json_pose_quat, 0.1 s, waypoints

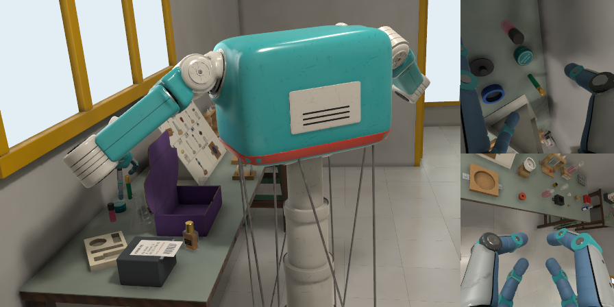R 526 -299 349, 74 15 -66, 32 -94 14, 36, tips 0 -24 123, 25 0 123, 0 25 123, -25 0 123. L 362 470 157, 63 9 -77, 0 99 11, 80, tips 0 50 123, 96 0 109, 0 -43 123, -96 0 109. Base. Camera -1189 592 685, 90 -29 -31, -33 -94 -8
{"right": {"position": [0.526, -0.299, 0.349], "rotation": [0.004, -0.893, -0.177, -0.414], "gripper": 0.036, "thumb": [0.000, -0.024, 0.123], "index": [0.025, 0.000, 0.123], "middle": [0.000, 0.025, 0.123], "ring": [-0.025, 0.000, 0.123]}, "left": {"position": [0.362, 0.470, 0.157], "rotation": [0.333, 0.018, 0.941, 0.054], "gripper": 0.080, "thumb": [0.000, 0.050, 0.123], "index": [0.096, 0.000, 0.109], "middle": [0.000, -0.043, 0.123], "ring": [-0.096, 0.000, 0.109]}, "base": [0.000, 0.000, 0.000]}

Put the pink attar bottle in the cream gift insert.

{"right": {"rotation": [0.003, -0.895, -0.174, -0.411]}, "left": {"position": [0.359, 0.475, 0.150], "rotation": [0.321, 0.009, 0.946, 0.049], "gripper": 0.067, "thumb": [0.000, 0.045, 0.123], "index": [0.095, 0.000, 0.110], "middle": [0.000, -0.034, 0.123]}}
